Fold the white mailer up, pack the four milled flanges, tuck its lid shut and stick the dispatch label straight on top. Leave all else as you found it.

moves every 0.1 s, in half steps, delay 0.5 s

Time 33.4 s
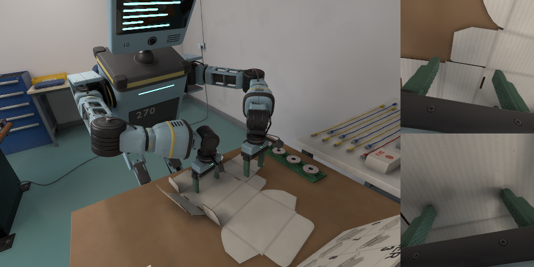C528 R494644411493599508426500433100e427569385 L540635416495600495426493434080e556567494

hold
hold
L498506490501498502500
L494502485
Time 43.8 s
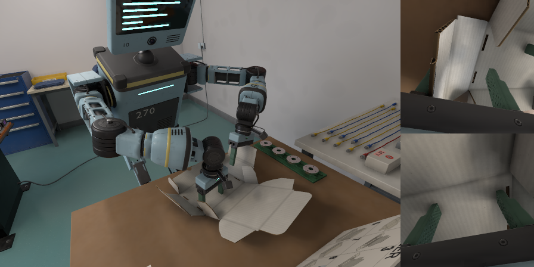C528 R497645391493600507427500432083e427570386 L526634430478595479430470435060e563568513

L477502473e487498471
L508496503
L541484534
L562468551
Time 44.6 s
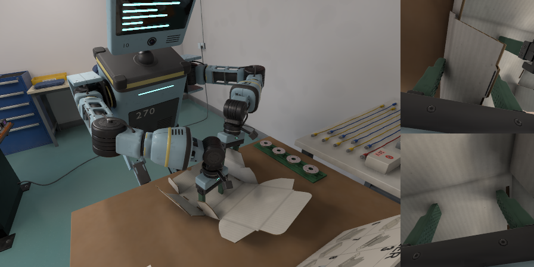C528 R497645391493600507427500432083e427570386 L516626421481597483429475434064e558563498

L460478509500546485500
L442500508498556486500
L437502506498558486516
L437508506498558486500e484490459
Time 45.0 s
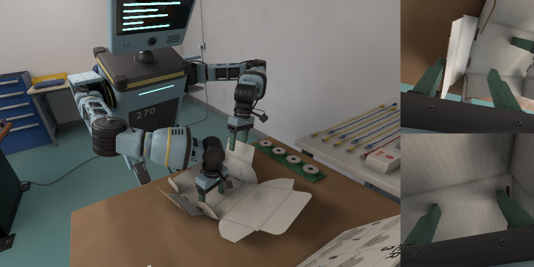C528 R497645391493600507427500432083e427570386 L527614431483597484428477434064e563559512

L439514505499558487500e484492459
L441522504501560487500e482498455
L443530504501560487500e478504451
L446534502501558488500
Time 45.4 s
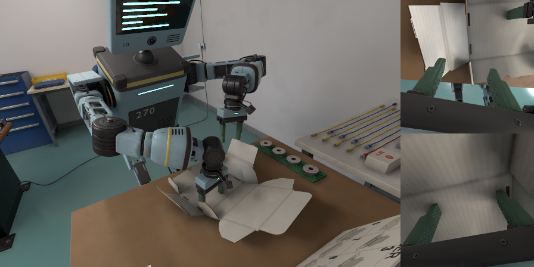C528 R497645391493600507427500432083e427569386 L520608433489599487411484457064e562553509

L451544502503558488500
L460550498503558488500
L466556498504558489500
L477554497505558491500
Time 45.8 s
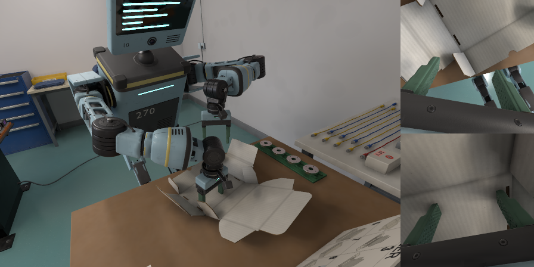C528 R497645391493600507427500432083e427570386 L504612435495599490400496506080e559552500

L485546496505554491500e481510471
L494526496504534494500
hold
hold
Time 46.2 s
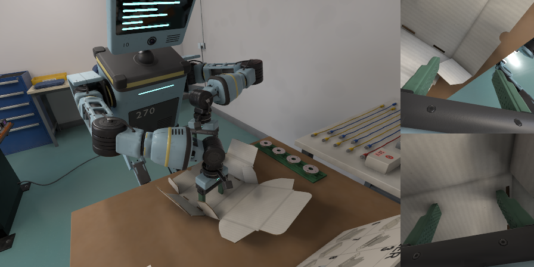C528 R497645391493600507427500432083e427570386 L495619436501600493410504544080e553555489

L503502497
L503502497500500500500
L504528494
L508574492500498500500
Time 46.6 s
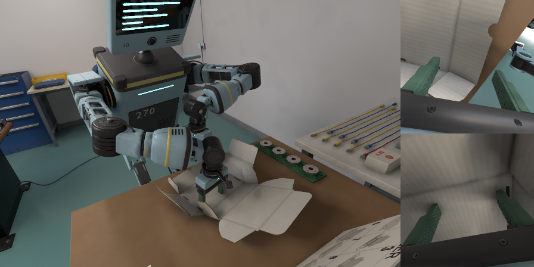C528 R497645391493600507427500432083e427570386 L490628436505600495433507574080e549558483

L510576489500498500496
L512526484
L512484484500500500484
L510472487
L513474485498498501480
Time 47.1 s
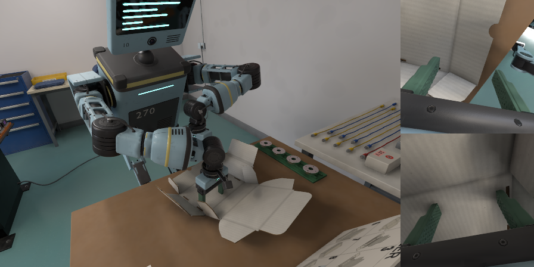C528 R497645391493600507427500432083e427570386 L491630435505600495433507574080e549559483

L512476488
L515482485499500498476
L516490482
L518498481503498503480
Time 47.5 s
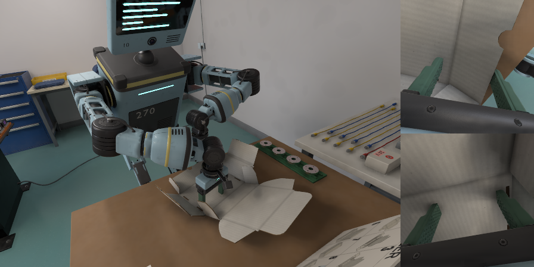C528 R497645391494600507427500432083e427570386 L492639434505600495432507573071e549564482

L517504484508498508500
L514508487508500508500e500500500
L509506491504500505500
hold
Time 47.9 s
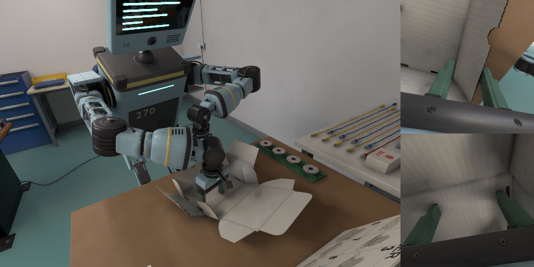C528 R498645391494600507426500432083e427570386 L494633432504600495432506573039e549561483

hold
L505502496500498500487
hold
hold
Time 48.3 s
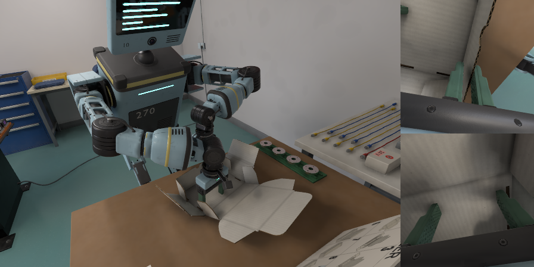C528 R498645391494600507426500433083e427570386 L496632429501600499432501573013e549561483

hold
hold
hold
L504508498
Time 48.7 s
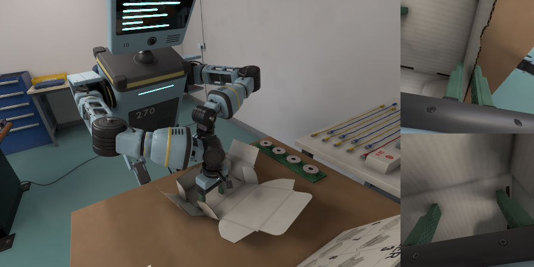C528 R498645391494600507426500433083e427570386 L496632429500600500432500573007e549561483

R496526502503498501460 L504516498
R496504502503498501460 L504522498
R496482502503498501460 L502528499
R499466498503500501470 L503530501
R499462494500500500500 L501526502503498501500
R499466494
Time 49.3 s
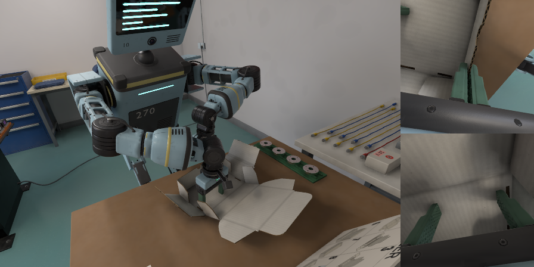C528 R498645391494600507426500432083e427570386 L496632429501600499432501573003e549561483

R501468493
R500468491
R498470490501504502500
R498470490499524503500
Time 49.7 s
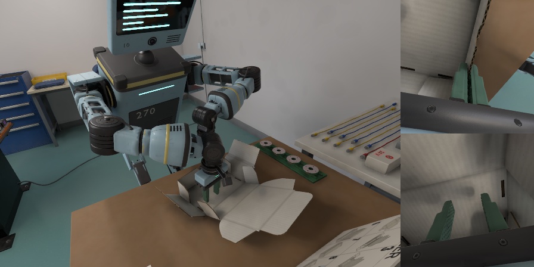C528 R497641391493599508427500432041e426568385 L497633428500600499432501573003e549562483

R498470490497548503500 L501524502
R496472486495558504500
R495474483495558504540
R493476479495558504540
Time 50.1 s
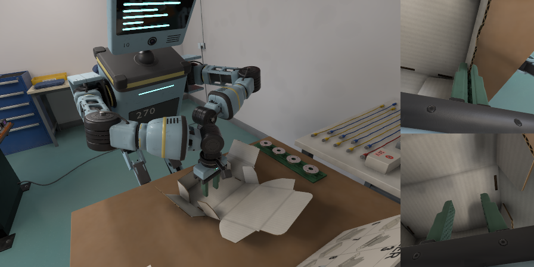C528 R497632389493600507426500432040e425564384 L497633428500600499432501573003e549562483

R489480476497560503540
R489484474497560503529e486482493
R488488473495558504500e487482495
R487490471495558504500e489488494
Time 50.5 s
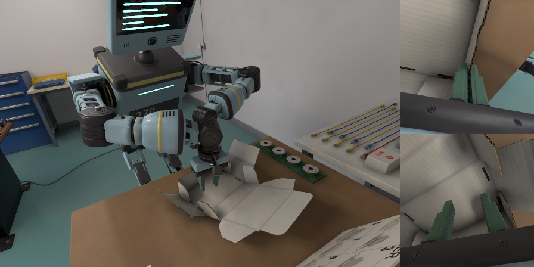C528 R496626387493600507410497456040e424560383 L497633428500600499432501573003e549562483

R486492469497558503500e486492493
R488494468497558503500e487490495
R493496468495560504500e490492498
R499500472495560504500
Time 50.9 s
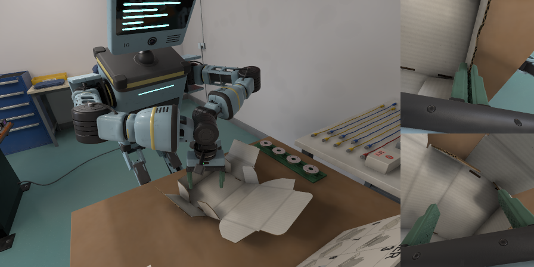C528 R494622383494600507400494500088e421556381 L497633428500600499432501573003e549562483

R504504479497554503500
R503504488499534503500
hold
hold
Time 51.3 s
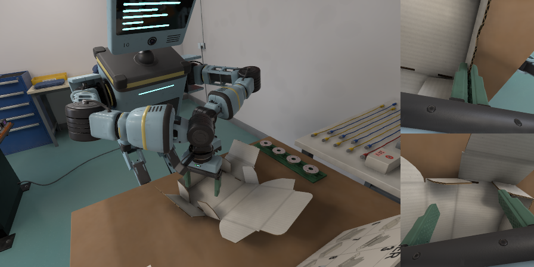C528 R490619376494600506412492547088e418554380 L497633428500600499432501573003e549562483

hold
hold
R503502497
R503504497
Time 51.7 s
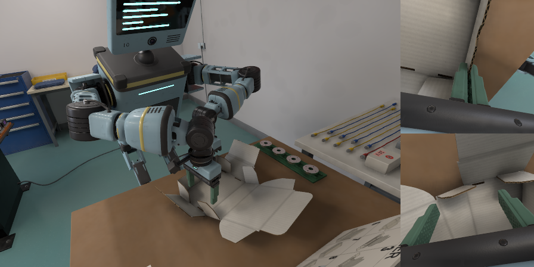C528 R490619372494600507432491573088e419554380 L497633428500600499432501573003e549562483

R503504497
hold
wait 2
R508540488
R512572482500502500500
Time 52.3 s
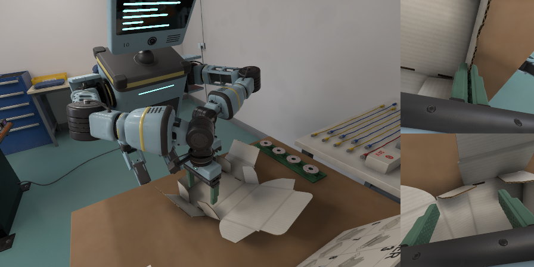C528 R490619372494600506432491573088e419554381 L497633428500600499432501573003e549562483

R501564493
R491528509
R485506515
R485498515
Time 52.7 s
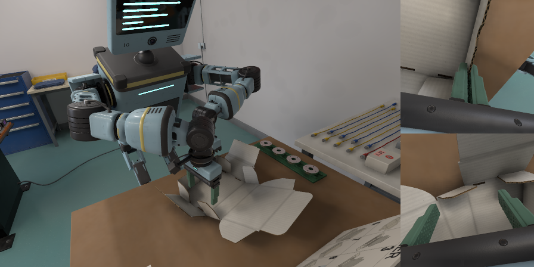C528 R491620372494600506432491573088e419554381 L497633428500600499432501573003e549562483

R482494519
R480490524
R475490528
R474492531
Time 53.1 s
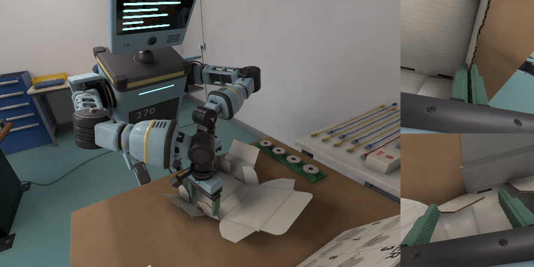C528 R490630372494600506433491573089e420560381 L497633428500600499432501573003e549562483

R473496532
R473500534
R472506534e480490494
R472510534501500502490
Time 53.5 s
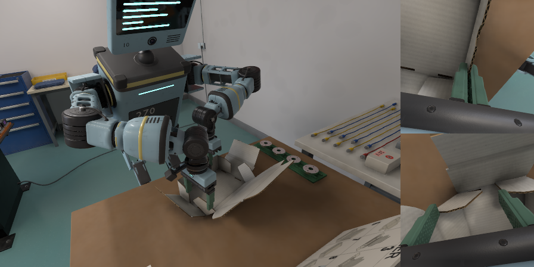C528 R487628376495600505433493574089e415557379 L497633428500600499432501573003e549562483

R478514525
R489518514503500501486
R497520508499506498500
R501524508493510494493
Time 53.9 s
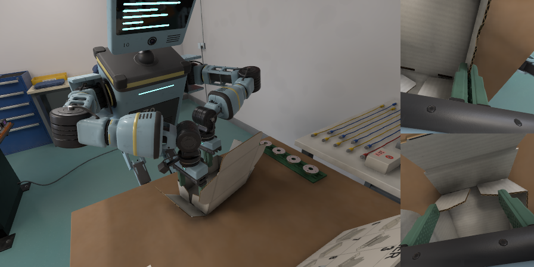C528 R481626383495600506433492573089e409556376 L497633428500600499432501573003e549562483

R509524509
R510524513501502502500
R509526511
hold
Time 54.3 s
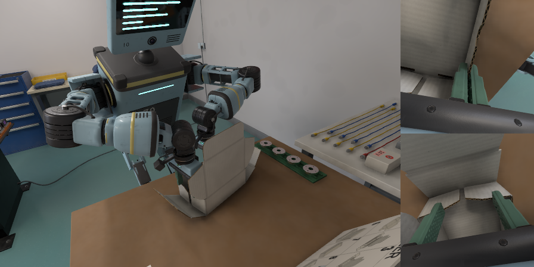C528 R477628388496600505433494574072e406555375 L497633428500600499432501573003e549561483

hold
hold
L501512502
L501502502503500501517
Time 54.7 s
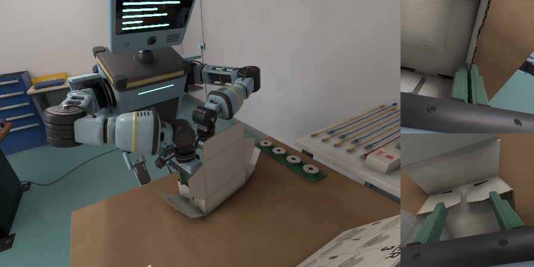C528 R479628389499600502436498577065e407554376 L497633428500600499432501573003e549562483

hold
L501500502
hold
L500498500
L499482498
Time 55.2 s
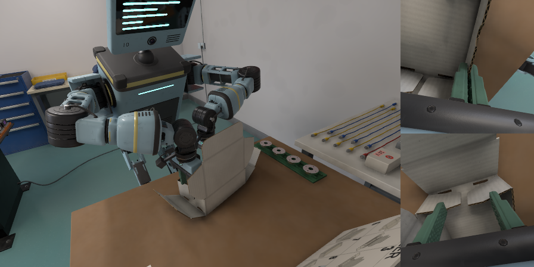C528 R479628390498600502436497577065e407555376 L497633428500600499432501573003e549562483

L502460499500496500500
L507426501494474507500
L514402507491452515487e529452546
L535398520490442517500
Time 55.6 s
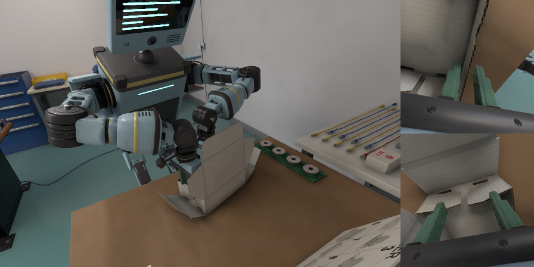C528 R479628390498600502436497577065e407555376 L497633429500600500432500573020e549562483

L559408531491442519500
L588444540493442523500
L608478546493442525500
L617498551496442526500e535518642
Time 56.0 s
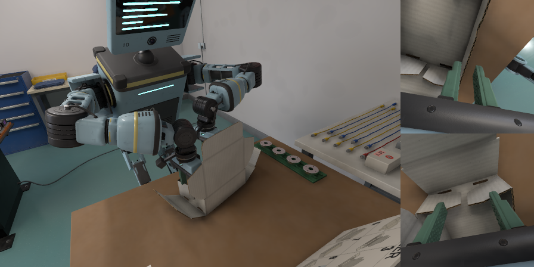C528 R479629390498600502436497577065e407555376 L497621429497600497423500563020e551557485

L618502553499444527500
L617506551499444527500
L612520546501444528500
L593554531504446529500
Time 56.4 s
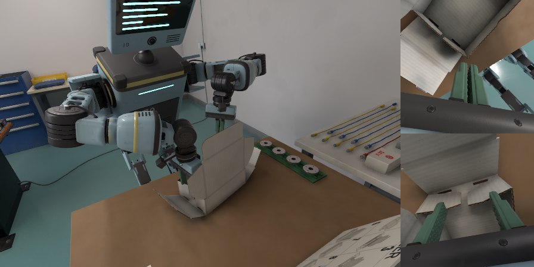C528 R479629390499600502436498577065e407555376 L509605436487598488405491530003e561551506

L567590512505446531500
L536600497506446532500
L517588490506452532500e499526507
L506554493504470520500e500514500
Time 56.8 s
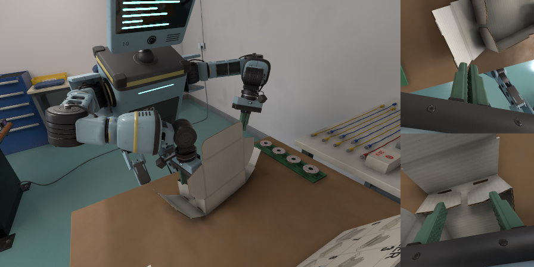C528 R479629390499600502436498577065e407554376 L537605448474593475406470483003e566556535

L503518497
hold
hold
hold
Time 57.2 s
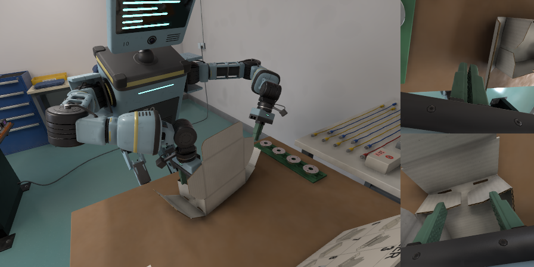C528 R480629390498600502436498577065e407554376 L549620451465588467426453452003e564564546

hold
L500502496
hold
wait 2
L463546462507500495495
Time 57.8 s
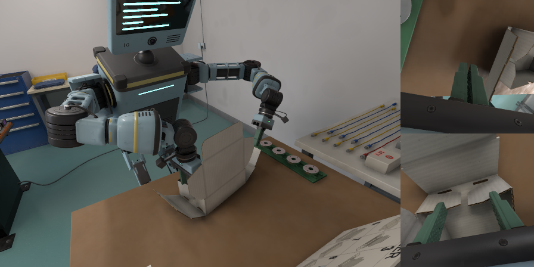C528 R480629390499600502436498577065e407555376 L550627450462585464438448442003e564565546

L429582429512500488500
L428572431510500489500
L450534452e497508440
L470500472495500504500
L483476481490500511512
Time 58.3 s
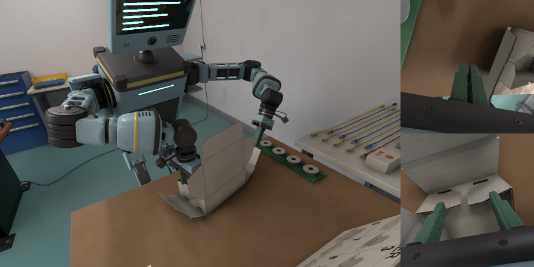C528 R480629390499600502436498577065e407555376 L550627450462585464438448442003e565565545

L487470486489500514500
L484468483485500515530
L479466477482500519500
L475464474480500520528
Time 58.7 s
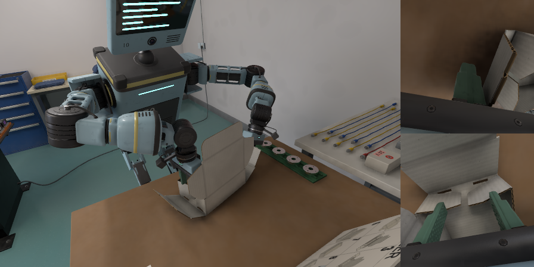C528 R480629390499600502436497577065e407555376 L536640438467590470435455439000e565570528

L470474467484496509500
L465486461489490494508
L463496455492484482500e501478462
L465502456493480475500e500472456
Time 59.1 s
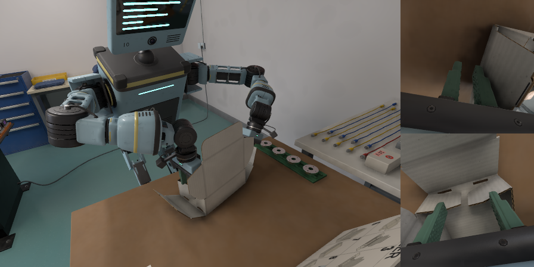C528 R480629390499600502436498577064e407555376 L533633434459583462439444443026e565570530

L473508464496480467500e496468443
L479518472501482458491
L493528479504482446500
L506534489509482437485
